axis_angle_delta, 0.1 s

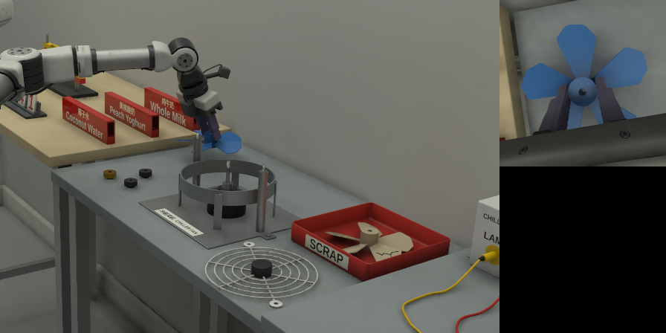R 941 -87 71, 40 -11 -91, -27 -96 0, 33. Camera -665 -1216 667, 80 50 -33, 55 -84 5

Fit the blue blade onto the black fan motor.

position: -2.2 -1.9 4.2; rotation: 0.02 -0.01 -1.00 2.3; gripper: 2.2
